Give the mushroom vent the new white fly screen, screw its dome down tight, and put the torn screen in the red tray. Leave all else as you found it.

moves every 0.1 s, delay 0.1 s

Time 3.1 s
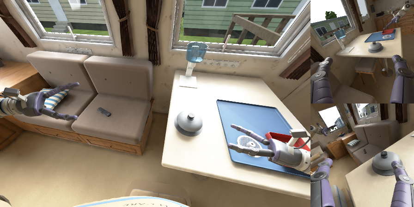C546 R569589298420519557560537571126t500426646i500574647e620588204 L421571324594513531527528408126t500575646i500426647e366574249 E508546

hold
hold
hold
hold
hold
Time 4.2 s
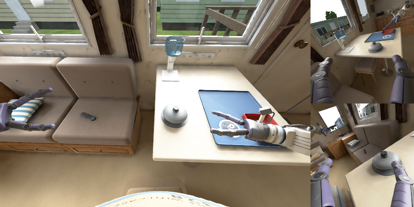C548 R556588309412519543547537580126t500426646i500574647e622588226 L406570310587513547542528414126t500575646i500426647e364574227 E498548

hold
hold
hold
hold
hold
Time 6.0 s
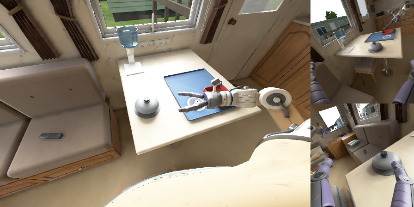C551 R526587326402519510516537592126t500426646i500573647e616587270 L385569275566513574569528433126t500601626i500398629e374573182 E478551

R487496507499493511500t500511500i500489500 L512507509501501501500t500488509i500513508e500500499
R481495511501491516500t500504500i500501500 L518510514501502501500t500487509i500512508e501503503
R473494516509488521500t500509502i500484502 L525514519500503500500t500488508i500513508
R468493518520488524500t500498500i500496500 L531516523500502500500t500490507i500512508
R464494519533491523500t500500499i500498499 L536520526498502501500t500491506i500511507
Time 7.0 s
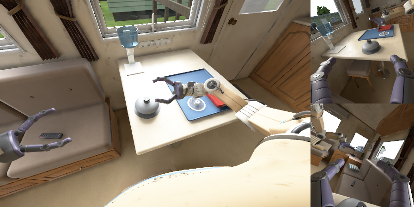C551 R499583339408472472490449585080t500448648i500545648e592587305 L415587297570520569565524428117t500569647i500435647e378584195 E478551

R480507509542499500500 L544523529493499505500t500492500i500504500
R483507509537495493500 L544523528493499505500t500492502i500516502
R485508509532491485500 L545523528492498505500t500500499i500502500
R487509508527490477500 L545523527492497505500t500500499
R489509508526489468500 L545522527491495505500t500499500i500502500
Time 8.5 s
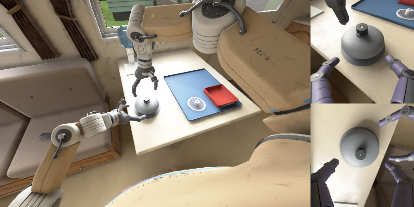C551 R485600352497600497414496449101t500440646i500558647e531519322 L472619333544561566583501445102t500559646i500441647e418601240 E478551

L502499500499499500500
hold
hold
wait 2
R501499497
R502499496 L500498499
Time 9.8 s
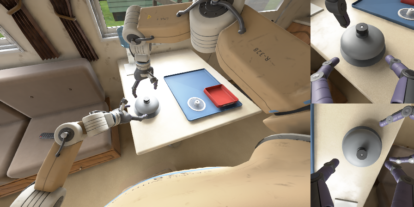C551 R485601352500600500415500447098t500443646i500557647e530518321 L473619334543562566584500446102t500559646i500441647e420600241 E478551

R501518499i500489500 L509516511
R501518499t500502500i500489500 L509516510
R501517499t500503500i500489500 L507514508
R501513498t500506500i500488500 L504512505
R501509498t500508500i500488500 L502510502
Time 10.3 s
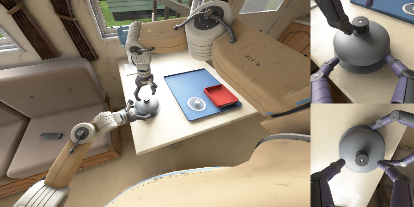C551 R485609352500600500415500447070t500454646i500541647e529524322 L477627339543562566584500446102t500559646i500441647e422600243 E478551

R501506498t500511500i500488500 L501508499
R501506499t500512500i500487500 L501507499
Rt500512500i500489500 L500507499
Rt500512500i500494500 L500509499
Rt500504499i500494498
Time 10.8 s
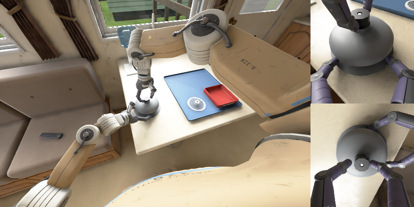C551 R485615352500600500415500447035t500471646i500522647e529527323 L478631340543561567584500446102t500559646i500441646e423601242 E478551

Rt500514494i500475489 L500509499
Rt500528486i500456473 Li500500501
Rt500537478i500448459
Rt500536479 Lt500500501
R501498499500496500500t500538479i500447459
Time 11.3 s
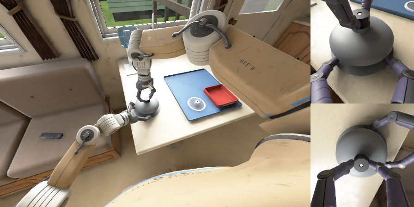C551 R485615352500600500415500447025t500477645i500518646e529528323 L478631341543560567584500446102t500560646i500441646e423601243 E478551

R501498499500491500500t500537479
R501498499500481500500
R501498499500471500500
R501498499500458500500
R501498499500447500500
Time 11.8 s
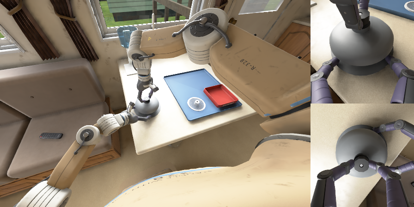C551 R485615352500600500431500428024t500478644i500518646e529526323 L478631341543560567584500446102t500560646i500441646e423601243 E478551

R500498499501441500500e498496498
R500498499501439500500 Li500499501
R500498499500440500500e498500499
R499498499500439500500e498504500
R499498499500439500500
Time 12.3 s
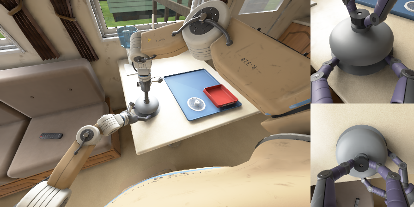C551 R486615353500600500524500403024t500477644i500518646e528524322 L478632341543560567584500446102t500560646i500441647e423601242 E478551

R499498498500439500500e498500499
R499498497500440500500e500501501
R499499497500440501500
R499499497500440501500e501500500
R499498496499440500500e499503501
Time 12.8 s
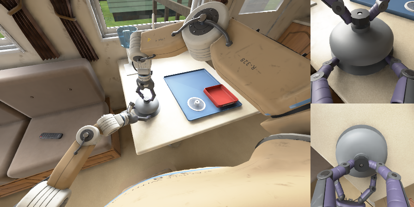C551 R486615353500600501597500475024t500478644i500518646e528524322 L478631340543560567584500446102t500560646i500441647e423601242 E478551

R499499496499439500500e498504500
R499499496499439500500e498498499
R499499496500440500500e499493498 Li500498500
R500499496500442500500e498492497
R500499496499450500500
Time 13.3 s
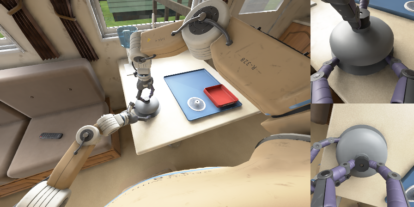C551 R486615353500600501569499572024t500478644i500519646e528523321 L478631340544560567584500445102t500560646i500441647e423601242 E478551

R500499496499461500500
R501499496499479500500
Lt500499500
hold
Li500497500
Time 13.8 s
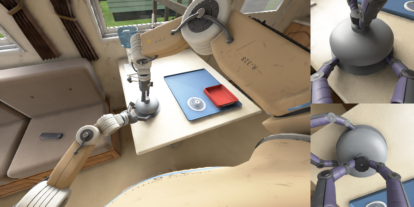C551 R485615353500600501520499598024t500478644i500519646e527520320 L478631340544560567584500445102t500560646i500441647e423601242 E478551

Rt500528486i500455472
R501499496499503500500t500510497i500482494
R501499496499508500500t500499500i500501500
R501499497499519501500t500497500i500502500
R501499498499533501500t500495500i500503499
R501500498499547500500
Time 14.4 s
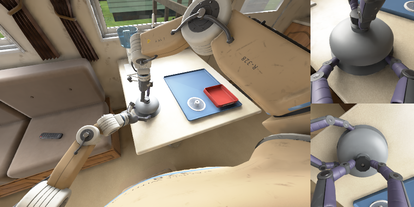C551 R485615353500600501531499595030t500477644i500523647e527520321 L478631340544560567584500445102t500560646i500441647e423601243 E478551

R501500498500557500500t500499500
R501499499500561500500t500502500i500498500
R502499500500563500500
R501499500500563500500i500497500
R501499499500562500500
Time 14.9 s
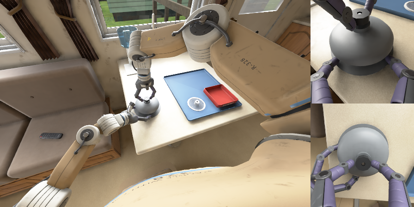C551 R485615353500600500596500528034t500475644i500526647e528526323 L478631341544560567584500445102t500560646i500441647e423601243 E478551

R501499499500563500500 Li500497499
R501499499500561500500i500499500e498505500
R501499499500562500500e498500500
R501499499500562500500i500500499e499497499
R501499499500562500500i500501500e498499499 Lt500500501
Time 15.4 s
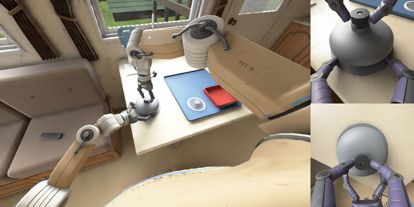C551 R485615353500600500568500427032t500475644i500524647e528530323 L478632341544560567584500445102t500560646i500441646e423601243 E478551

R501499499500563500500i500501500e498501500 Li500499501
R501498499500562500500e497502499 Li500500501
R502499499500563500500e498501500 Lt500498501i500501501
R502499499500562500500t500502499e498501499
R502499499500563500500e498501499 L501508498t500497501i500503501
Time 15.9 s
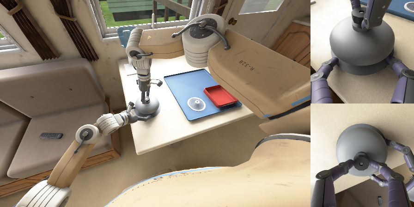C551 R485614352500600500466500406033t500475645i500524646e528529323 L478632341545560566584498445105t500561646i500439647e423601243 E478551

R501498498500563501500e500501501 Lt500490501i500514502
R501499498500563501500t500502500e500501501 Lt500483501i500525501
R501500499500562500500e497501500 Lt500479501i500531500
R500499499500561500500t500503500e497500498 Lt500483501i500525501e499502501
R501499499500562500500e498499500 Lt500488501i500517501
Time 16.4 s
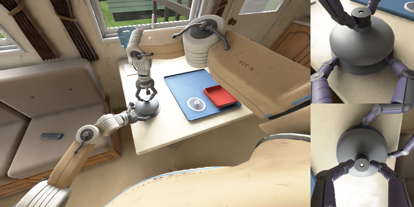C551 R485615352500600500401500489032t500475644i500524646e528529323 L477632341544560566584498446103t500560646i500441647e423601243 E478551

R501497500500563501500 Lt500495501i500509501
R501500499500563501500t500502499e499504501
R501499499500560500500e498502499
R501499499500551500500 Lt500495501i500507501e501501500
R501499499500540500500 Lt500497501i500505501
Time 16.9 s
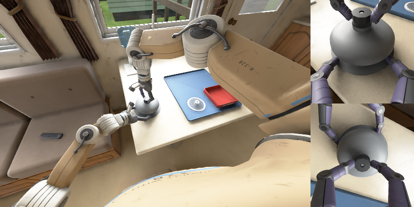C551 R485614352500600500444500583031t500477644i500524646e528529323 L478632341544560566584498446102t500560646i500441647e422600243 E478551

R502498500500523501500 Li500504501
Rt500500499 Lt500498501i500503501
R502499499500501500500i500499500 Lt500498500
Rt500499500 Li500503500
Rt500500501 Li500504500
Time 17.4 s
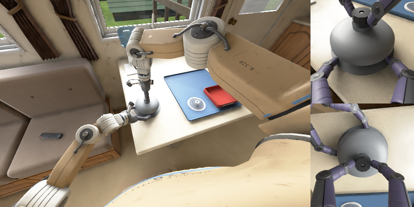C551 R485614352500600500479500598032t500477643i500525647e529530323 L478632341544560566584498446102t500559646i500441647e423600243 E478551

Rt500500501i500498500
Li500503501
hold
R502499500i500498499
Li500503501
Ri500498499 Lt500499501
Li500502501
Ri500498500
Rt500512497i500478492 Li500502500
R502499500500498500500t500524491i500462481 Lt500497501i500505501
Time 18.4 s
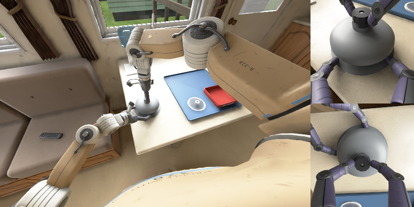C551 R486614353500600500478500598032t500476644i500524646e528530323 L478632341544560566584498446103t500560646i500440647e423600243 E478551

R502500500500496500500t500519493i500469486 Lt500495501i500508501
R503499499500494500500i500471487 Li500507501
R503499499500487500500t500522491i500466483 Lt500496501i500505501
R503499500500476500500t500526488i500461478 Lt500497501i500504501
R503499500501462500500t500530485i500456473 Li500503501
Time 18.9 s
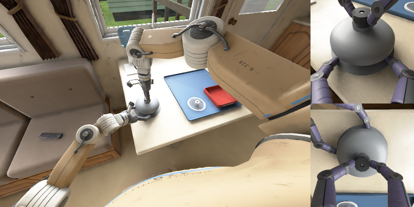C551 R486614353500600500469500595027t500478644i500521646e529530323 L478632341544560566584498446102t500560646i500441647e423600243 E478551

R503499500501449500500t500533482i500453468 Lt500498500
R503499500501441500500t500536479i500449463 Li500503500
R503499501500438500500e499487498 Li500502500
R503498501500437500500t500535480
R502498501501438500500e499495498 Lt500499501
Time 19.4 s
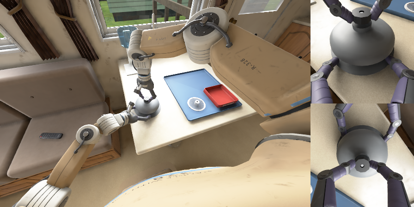C551 R486615352500600500407500536025t500479644i500521645e529525323 L478632341544560567584498446102t500559645i500441646e423600243 E478551

R502498502501437500500e499502500
R501498502500436500500
R501498502500437500500e497501499
R500498501501437500500e499504501
R500498501501437501500
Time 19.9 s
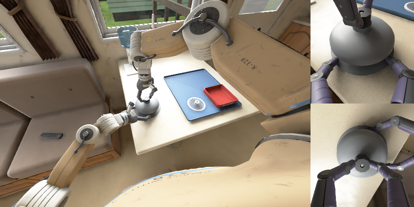C551 R486615353500600499425500434025t500479644i500521645e528524322 L478632341544560566584498446102t500559646i500440646e422600243 E478551

R500498500501437500500e499500500
R499498500500436500500
R499498500500436500500e497503499
R499498499500438501500
R499498498500438501500e500500500
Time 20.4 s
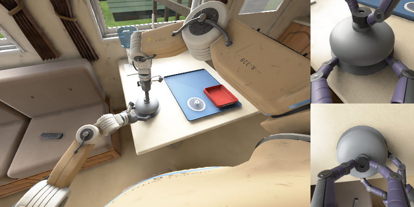C551 R486615353500600500516499401025t500479644i500521645e528524322 L477632341544560566584498446102t500559646i500440646e422601243 E478551

R499498498500436500500e498503501
R500499498500437500500
R500499497500437500500e499499500
R500498497500437500500e499501500
R501498497500438500500e500503501
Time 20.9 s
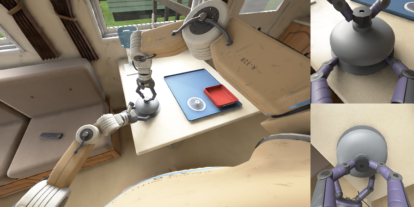C551 R486614353500600500598500480025t500479644i500520645e528523322 L478632340544560566584498446102t500560646i500441646e423601243 E478551

R501498497500438500500
R502499497500436500500e500500500
R502498497500436500500
R502498497499443500500
R503498498499453500500
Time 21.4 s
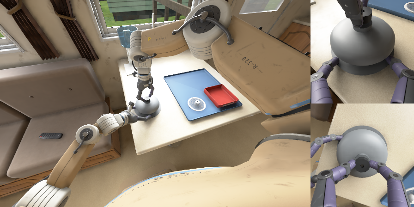C551 R486614353500600501563499578025t500479644i500520645e529522322 L478631340545560566584498445102t500560646i500441646e423600243 E478551

R503499498500468500500
R503499498500485500500
hold
hold
R503498499500503500500t500528486i500459476
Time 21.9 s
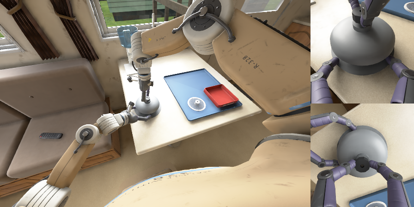C551 R486614353500600500520500598025t500479644i500520645e528520321 L478631341545560566584498445102t500560646i500441646e423600243 E478551

R503498499500507500500t500510497i500484495
R503499499500519500500t500499500i500501500
R503499499500532500500t500497500i500502500
R502499499499546500500i500502500
R502499499499556500500
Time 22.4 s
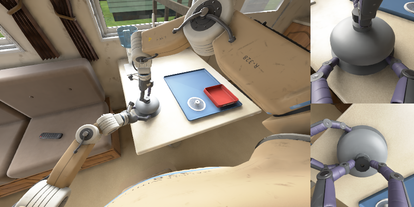C551 R486614353500600501543500590031t500476644i500524646e529521321 L478632341545560566584498445102t500560646i500441646e423600243 E478551

R501499499500560500500
R501499499500561500500i500502500
R501499499500562500500t500500501
R501499499500562500500i500502500
R501499499500561500500t500498501e498506500
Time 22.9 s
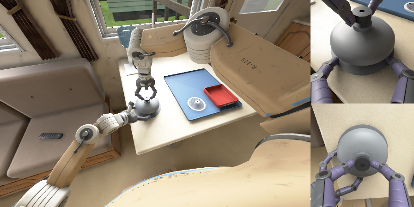C551 R486614353500600500600500507033t500475644i500525646e529527323 L478632341545560566584498445102t500560646i500441646e423600243 E478551

R501499499500561500500t500497501i500502500e498501500
R501499499500562500500e497501499
R501498498500561500500t500498501e497501499
R501499498500562500500e497501499 Le501500500
R501500499500561500500e497503499
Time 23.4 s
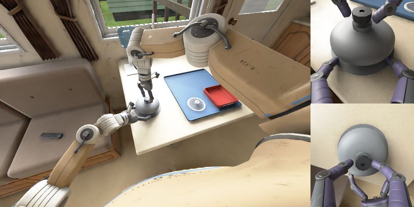C551 R486615353499600500561501421038t500473645i500527646e529529323 L478632341545560566584498445102t500560646i500441646e423600243 E478551

R501499499500563500500e497503500
R501498499500563500500e497501499
R501499499500561500500e497500500
R501499499500561500500e497499499
R502499499500561500500
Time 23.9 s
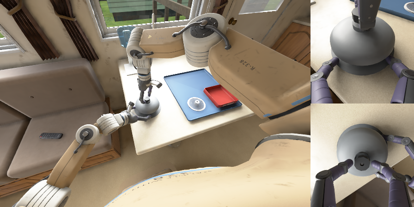C551 R486614353500600500447500415039t500472646i500528646e529528323 L478631341545560566584498445102t500560646i500441646e423600243 E478551

R501498499500562501500e500500500
R502499499500561501500e500499501
R501499499500561500500e498500499 Le501499500
R501500499500563500500e497502500
R501500498500562500500e498504499
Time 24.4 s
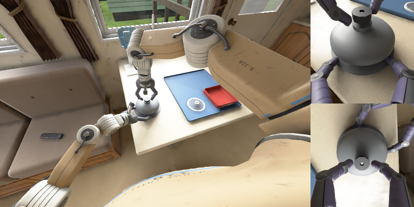C551 R486615353500600500400500508039t500472646i500528646e528529323 L478633341545560566584498445102t500560646i500441646e423601243 E478551

R501497499500562501500e500500501
R502499499500560501500e499500499 Le501500500
R501499499500551500500
R501499499500538500500
R501498499500522500500
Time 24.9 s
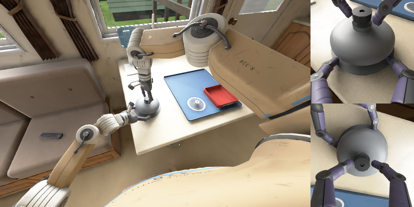C551 R486614353500600500456500590039t500472646i500528646e529529323 L478632341545560566584498446102t500560646i500441646e423600243 E478551

R502499499500508500500
hold
hold
R501499499500498500500t500505500i500496500
R502500499500497500500
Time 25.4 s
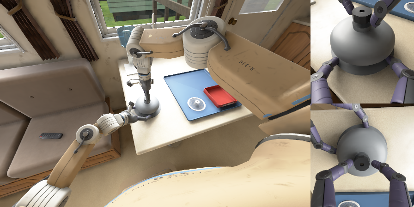C551 R486614353500600500475500597039t500472646i500528646e529530323 L478632341545560566584498446102t500560646i500441646e423600243 E478551

R502500499500495500500t500505500
R502499499500491500500t500499500i500496500
R501499499500481500500t500499500i500496501
R501499499500471500500t500501499i500500501
R501499499500456500500t500517494i500479492e499490499
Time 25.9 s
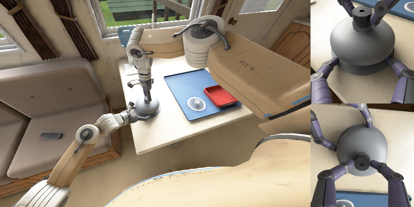C551 R486614353500600500465500594032t500475646i500524646e529529323 L478632341545560566584498446102t500560646i500441646e423600243 E478551

R501498499500445501500t500530487i500461479
R501498499500439500500t500539477i500449462
R501498499500439500500t500538477i500449462
R501498499500439500500t500538477i500448462e498495498
R501497499500438500500t500537478i500449463e499500500
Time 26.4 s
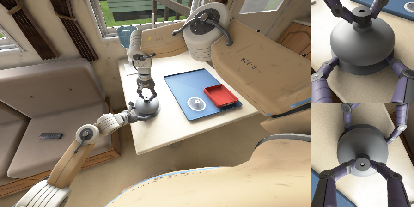C551 R486614353500600500406500533024t500480645i500521646e529524322 L478632341545560566584498446102t500560646i500441646e423600243 E478551

R501497499500439500500e499502500
R501498499500438500500e499501500
R501497499500438500500e498500499
R501497499500437500500e498502500
R501498499500439500500
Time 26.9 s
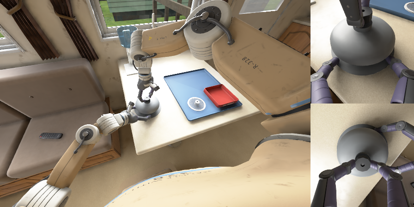C551 R486614353500600500436500423024t500480644i500521646e529524322 L478631341544560566584498446102t500560646i500441646e423600243 E478551

R501498499500438500500e498498499
R501497498501438500500e500500500
R502497499501438500500e500502500
R502498499500437500500e499501500
R502497499500437500500e498501499
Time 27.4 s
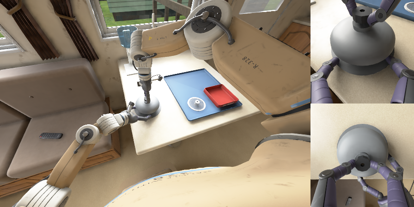C551 R486614353500600500538500407024t500480644i500521646e529523322 L478631340545560566584498446102t500560646i500441646e423600243 E478551

R502497499500437500500e499500500
R502498499501439500500e499500499
R502497500501439500500e499501500
R502497500500438500500e499501500
R502498500500438500500e498501499
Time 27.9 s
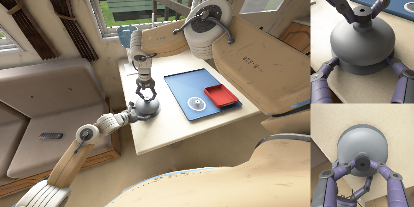C551 R486614353500600500600500491024t500480644i500521646e529523322 L478632341545560566584498446102t500560646i500441646e423600243 E478551

R501497500500437500500e498500499
R501497500500439500500
R501497500500440500500
R501497500500450501500
R501497500500461501500
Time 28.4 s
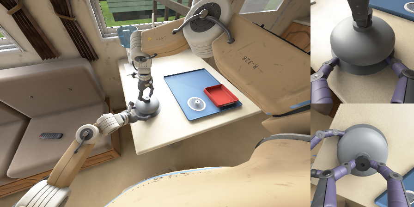C551 R486614352500600500554500584024t500480644i500521646e528521321 L478631341545560566584498446102t500560646i500441646e423600243 E478551

R501497500500478500500
R501497500501491500500
hold
hold
R501498500500504500500t500529486i500458476
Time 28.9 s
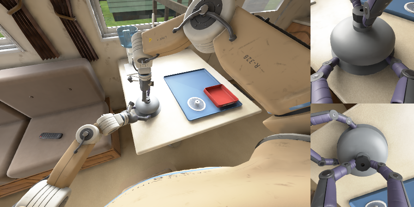C551 R486614353500600500519500598024t500480644i500521646e528519320 L478631341544560566584498446102t500560646i500441646e423600243 E478551

R501498500500508500500t500510497i500484495
R500497500500519500500t500499500i500501500
R501498500500531500500t500497500i500503500
R500498500500544501500t500497500i500504500
R501498499500553501500
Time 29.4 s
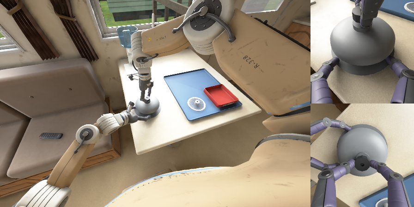C551 R486614353500600500543500590030t500477645i500523646e528520321 L478631341544560566584498446102t500560646i500441646e423600243 E478551

R501499499500557500500t500499499
R501500499500559500500
R501500498500560500500i500502500
R501499498500560500500t500498501
R501499499500558500500i500502500
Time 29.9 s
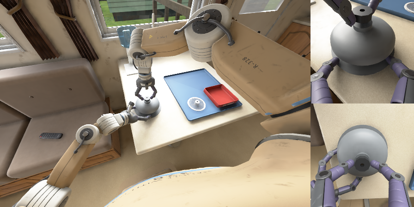C551 R486614353500600500599500511035t500474644i500526646e530526323 L478631341544560566584498446102t500560646i500441646e423600243 E478551

R501499499499559500500t500498501e496506498
R501499499500558500500e497501499
R501499499500559500500e498500499
R501499499500560500500
R501498499500559500500e497502498
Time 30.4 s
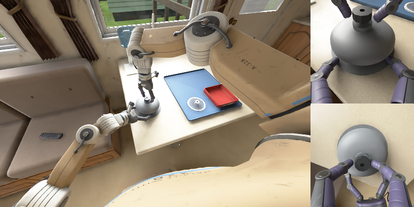C551 R486614353500600500560500420038t500472646i500527646e529528323 L478632341545560566584498446102t500560646i500441646e423600243 E478551

R501499498500559500500e498499499
R501499499500560500500e497500499
R501499499500560500500e497501500
R501499499500560500500e497500498
R501499499500559500500e498500500
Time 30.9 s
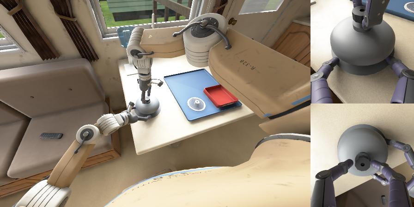C551 R486614353500600500460500408039t500472646i500527646e529529323 L478632341544560566584498446102t500560646i500441646e423600243 E478551

R501499499500559501500e500500499
R501499498500560501500e500501501
R501498499500559500500 Le500500500
R502500498499560500500e498505500
R501500499500558500500e498499499
